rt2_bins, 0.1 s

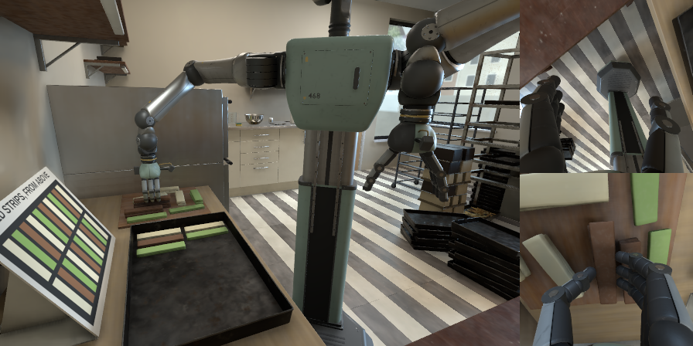R 111 -688 64, 0 0 -100, 82 58 0, 28, tips 0 -24 145, 23 22 146, 0 22 146, -23 22 146. L 360 173 276, 0 0 -100, 0 -100 0, 126, tips 0 76 145, 23 -74 147, 0 -74 147, -23 -74 147. Base. Camera 1014 14 472, -93 -25 -27, -27 96 2

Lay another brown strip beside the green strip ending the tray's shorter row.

0 136 144 131 127 130 129 228 128 128 128 128 128 128 128 128 128 128 128 128 128 128 128 128 128 128 0 128 128 128 128 128 128 128 128 128 128 128 128 128 128 128
